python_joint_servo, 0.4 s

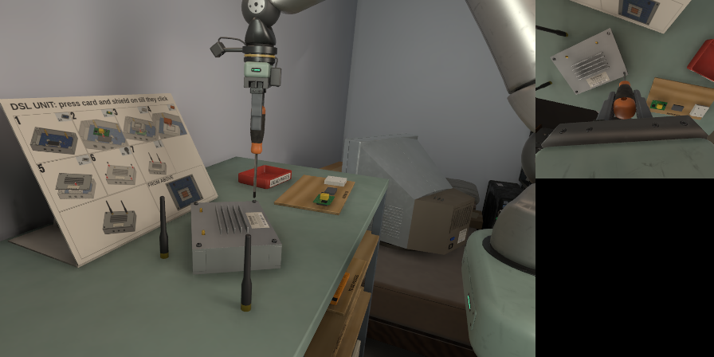R joints 32 27 38 91 -18 68 -10, 565 -32 224, 0 0 -100, 35 -94 0, 31. Torso joints 476. Base. Camera 228 651 322, 39 -88 -28, -91 -42 4
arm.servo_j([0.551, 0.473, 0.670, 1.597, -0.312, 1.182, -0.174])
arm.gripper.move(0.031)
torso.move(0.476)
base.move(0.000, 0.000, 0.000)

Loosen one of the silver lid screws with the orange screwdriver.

arm.servo_j([0.414, 0.436, 0.477, 1.597, -0.213, 1.162, 0.708])
arm.gripper.move(0.022)
